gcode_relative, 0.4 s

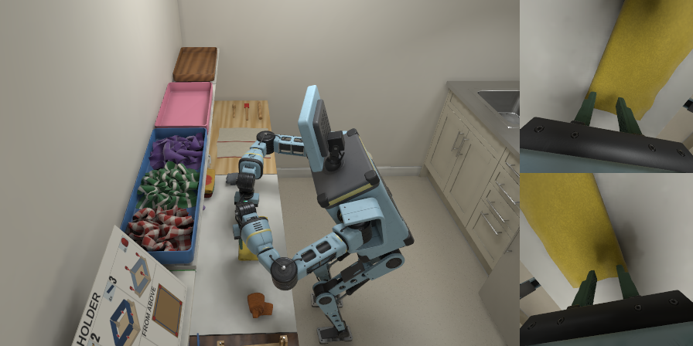R 495 -73 56, -1 1 -100, 98 -19 -2, 36. L 503 121 54, 0 0 -100, -99 -16 0, 36. Base. Camera 518 1239 1348, -5 -78 -62, -100 5 2

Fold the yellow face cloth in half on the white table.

T1 G91 G1 X-17.6 Y-1.2 Z4.7 A-0.1 B0.2 C-15.2 S36.4
T2 G91 G1 X-18.8 Y1.1 Z4.1 A-0.3 B0.1 C15.2 S36.4
